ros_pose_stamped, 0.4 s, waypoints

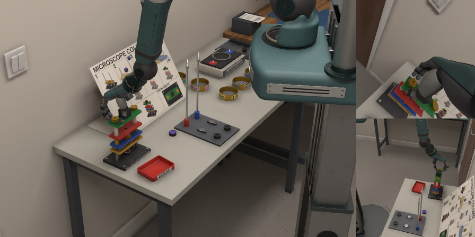R 583 -204 190, 0 0 -100, 92 -39 1, 37, tips 15 23 124, 23 76 125, 6 76 125. Base. Camera 172 1423 1220, 10 -84 -53, -99 -12 0
pose: {position: {x: 0.5833, y: -0.2042, z: 0.1903}, orientation: {x: 0.833, y: 0.553, z: 0.001, w: 0.002}}
gripper: {position: 0.0371}
thumb: {thumb_x: 0.0155, thumb_y: 0.0234, thumb_z: 0.1236}
index: {index_x: 0.0235, index_y: 0.0756, index_z: 0.1251}
middle: {middle_x: 0.0061, middle_y: 0.0756, middle_z: 0.1245}
base: {forward: 0.0000, left: 0.0000, turn_left: 0.000}

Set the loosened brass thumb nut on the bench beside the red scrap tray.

pose: {position: {x: 0.5837, y: -0.2047, z: 0.1898}, orientation: {x: 0.834, y: 0.552, z: 0.000, w: 0.001}}
gripper: {position: 0.0406}
thumb: {thumb_x: 0.0148, thumb_y: 0.0209, thumb_z: 0.1245}
index: {index_x: 0.0240, index_y: 0.0763, index_z: 0.1255}
middle: {middle_x: 0.0065, middle_y: 0.0756, middle_z: 0.1256}
base: {forward: 0.0002, left: 0.0000, turn_left: 0.000}
